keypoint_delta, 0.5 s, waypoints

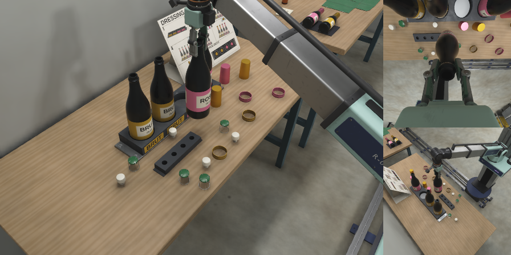R 19 539 896, 0 100 -1, 61 1 79, 35. Camera 911, 0 70 71, 100 0 0

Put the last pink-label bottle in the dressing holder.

R454499626507499509491499495
